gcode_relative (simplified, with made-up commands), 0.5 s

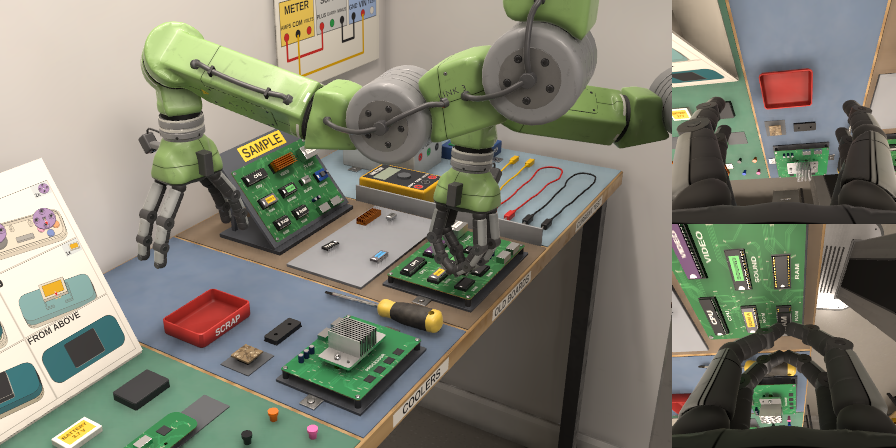R 279 34 65, -1 14 -99, -100 -9 0, 0, tips 18 -6 146, 18 10 146, -18 5 146, -18 -6 145. L 530 330 150, 0 0 -100, 0 -100 0, 126, tips 18 74 147, 18 -74 147, -18 -74 147, -18 74 147. Base. Camera -306 954 647, 61 -67 -43, -75 -66 -3

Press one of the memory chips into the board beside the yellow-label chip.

T1 G91 G1 X-1.3 Y0.9 Z-10.7 A0.3 B0.1 C1.0 S0.0
